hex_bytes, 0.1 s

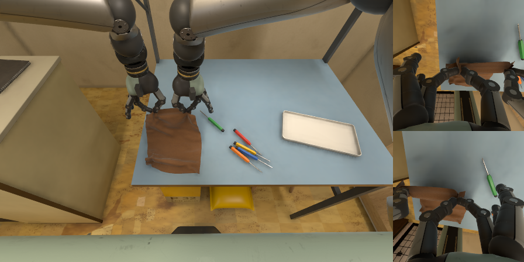R -30 455 410, -6 100 3, 96 5 27, 0, tips 0 -11 145, 23 77 145, 0 4 147, -23 78 145. L -152 457 407, 6 100 -6, 100 -6 3, 0, tips 0 11 143, 23 -77 145, 0 -6 143, -23 -78 145. Base. Camera 578, 0 82 57, 100 0 0

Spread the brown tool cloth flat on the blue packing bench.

86882687E800800800FFF8007ED80D80080080080081981980080080087A7FB86D800800800FFF800800800800800800800800800800800800800800800
